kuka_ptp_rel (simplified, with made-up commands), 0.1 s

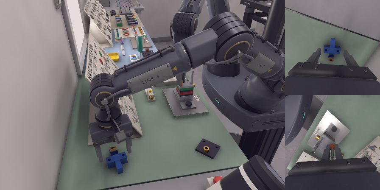R joints -49 37 -5 100 -13 58 100, 351 63 898, 0 0 -100, 72 69 -1, 16. L joints 9 54 1 52 -22 72 -79, 629 319 828, 0 0 -100, 97 23 0, 76. Torso joints 430. Base. Camera 587 753 1323, -10 -82 -56, -99 14 -4

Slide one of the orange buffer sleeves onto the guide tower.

R: GRIP(29.9)
L: PTP_REL {A1 0.00, A2 -0.03, A3 0.00, A4 0.05, A5 0.00, A6 -0.03, A7 0.01}
